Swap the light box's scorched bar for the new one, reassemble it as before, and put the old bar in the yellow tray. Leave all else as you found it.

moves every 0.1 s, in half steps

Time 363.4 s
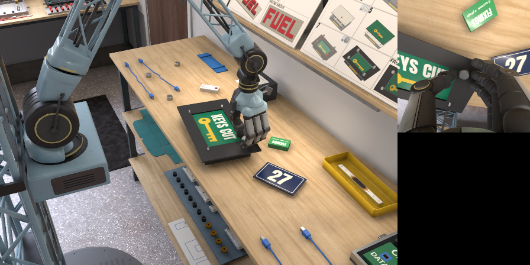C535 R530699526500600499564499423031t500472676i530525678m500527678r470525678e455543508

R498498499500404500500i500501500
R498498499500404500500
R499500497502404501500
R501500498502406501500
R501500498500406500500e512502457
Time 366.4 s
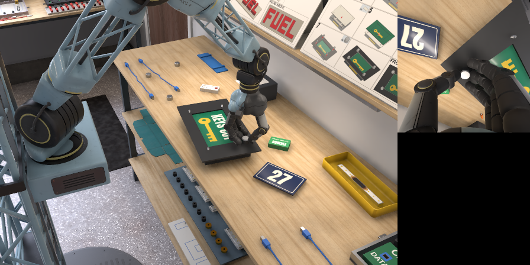C535 R531699525500600500415500553020t500481674i530515676m500524679r470515676e468551467

R497500501500596500500i500499500m500488497r500499500
R497500501500596500500
R497500501500596500500e487488536
R499502502500596500500
R499502502500596500500
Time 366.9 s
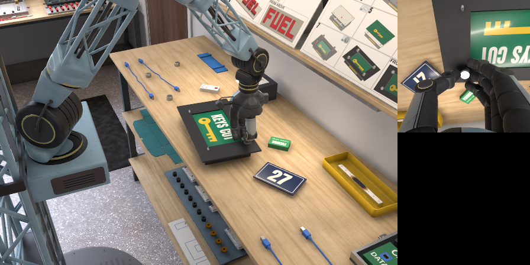C535 R530699524500600500490500600020t500481675i530514676m500524679r470514676e464547478

R499500502500596500500t500508498
R499502502500594500500t500507498m500489497
R501502503500594500500i500501500r500501500
R501502503500596500500m500490497
R501502503500596500500t500506498
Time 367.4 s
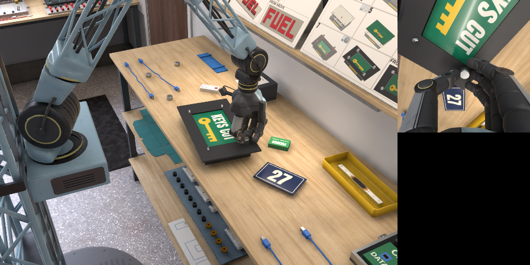C535 R530699525500600500566500575020t500480675i530515676m500523679r470514676e460544490

R501502503500596500500i500501501
R502502501500596500500
R502502501500596500500t500507498
R502502501500596500500
R504502502500594500500
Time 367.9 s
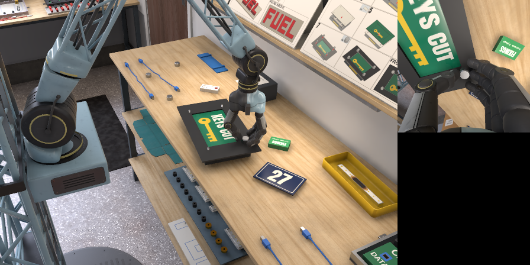C535 R530699525500600500600500494020t500480675i530516677m500523679r470515676e457543500

R504502502500594500500
R503502499500596500500t500506498m500492498r500501501
R503502499498596499500
R503504499498596499500i500501500e494504532
R503504499500596500500t500505498
